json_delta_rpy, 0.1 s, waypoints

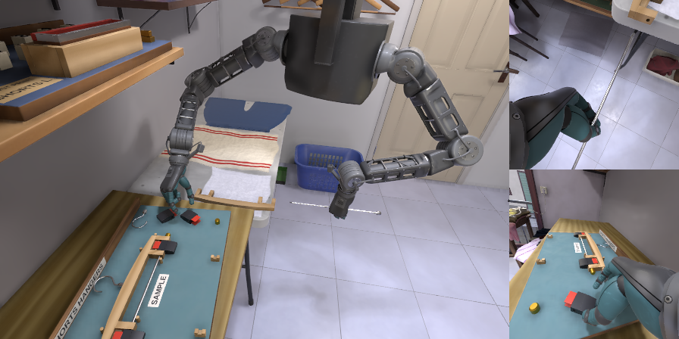R 590 -243 869, 3 42 -91, 100 -8 0, 29, tips 15 17 125, 15 77 125, 6 44 74, -10 40 66. L 191 188 767, -73 7 -68, -67 12 73, 0, tips 15 -43 124, 21 -54 125, 5 -52 125, -12 -49 122. Base. Camera 1095 288 1500, -73 -39 -56, -50 87 4

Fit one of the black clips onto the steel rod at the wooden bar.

{"right": {"position": {"x": -0.4, "y": -0.2, "z": -2.9}, "rotation": {"roll": -0.2, "pitch": -0.1, "yaw": -0.2}, "thumb": {"thumb_x": -0.1, "thumb_y": -0.3, "thumb_z": 0.2}, "index": {"index_x": 0.2, "index_y": 0.5, "index_z": 0.7}, "middle": {"middle_x": 0.2, "middle_y": -0.8, "middle_z": -0.5}, "ring": {"ring_x": 0.0, "ring_y": 0.2, "ring_z": -0.1}}, "left": {"position": {"x": -2.8, "y": -7.2, "z": -7.9}, "rotation": {"roll": 0.2, "pitch": 1.8, "yaw": -2.2}, "thumb": {"thumb_x": -0.2, "thumb_y": -3.5, "thumb_z": -1.9}, "index": {"index_x": -0.3, "index_y": 3.6, "index_z": -0.9}, "middle": {"middle_x": 0.1, "middle_y": 0.8, "middle_z": -0.4}, "ring": {"ring_x": -0.4, "ring_y": -0.4, "ring_z": -0.6}}}
